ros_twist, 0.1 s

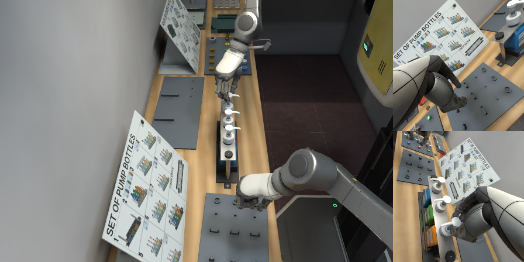R 503 -124 1059, 0 0 -100, 65 76 0, 19, tips 16 33 134, 26 68 135, 7 68 135, -11 46 61. L 451 291 1013, 0 0 -100, -97 26 0, 12, tips 15 -31 134, 16 -71 136, 7 -47 80, -11 -44 71. Base. Camera 550 769 1760, 6 -71 -70, -100 -4 -4

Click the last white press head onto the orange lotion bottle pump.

right_twist: {linear: {x: -0.001, y: -0.002, z: -0.021}, angular: {x: 0.00, y: 0.00, z: 0.00}}
right_gripper: {position: 0.004}
right_thumb: {thumb_x: 0.000, thumb_y: 0.000, thumb_z: 0.000}
right_index: {index_x: 0.000, index_y: 0.000, index_z: 0.000}
right_middle: {middle_x: 0.000, middle_y: 0.000, middle_z: 0.000}
right_ring: {ring_x: 0.000, ring_y: 0.000, ring_z: 0.000}
left_twist: {linear: {x: 0.000, y: 0.000, z: 0.000}, angular: {x: 0.00, y: 0.00, z: 0.00}}
left_gripper: {position: 0.011}
left_thumb: {thumb_x: 0.000, thumb_y: 0.000, thumb_z: 0.000}
left_index: {index_x: 0.000, index_y: 0.000, index_z: 0.000}
left_middle: {middle_x: 0.000, middle_y: 0.000, middle_z: 0.000}
left_ring: {ring_x: 0.000, ring_y: 0.000, ring_z: 0.000}
cmd_vel: {linear: {x: 0.000, y: 0.000}, angular: {z: 0.00}}
